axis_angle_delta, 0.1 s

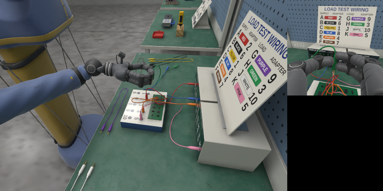R 649 -311 1032, 99 -3 -14, -4 -100 -1, 3, tips 0 -14 159, 15 10 160, -15 12 160. Base. Camera 640 -906 1416, -5 76 -65, 100 2 -5

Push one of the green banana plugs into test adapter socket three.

position: -3.7 -0.5 -4.9; rotation: -0.09 -0.69 -0.71 7.7; gripper: 0.0; thumb: 0.0 1.1 -0.8; index: 0.0 -0.8 -0.5; middle: 0.0 -1.1 -0.6
base: 0.0 0.0 0.0
